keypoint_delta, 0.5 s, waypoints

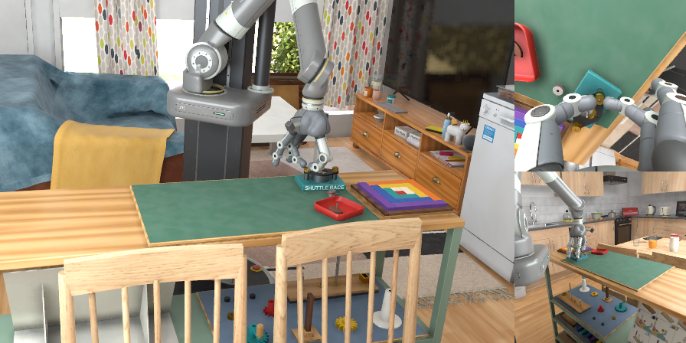R 177 588 1643, 0 100 0, -68 0 73, 10, tips 0 -19 158, 30 96 176, 0 15 160, -30 95 176. Base. Camera 1494, 2 35 94, 100 -6 0

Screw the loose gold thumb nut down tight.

R501501499503500498496500505t500497500i500500500m500503500r500500500 B500500500
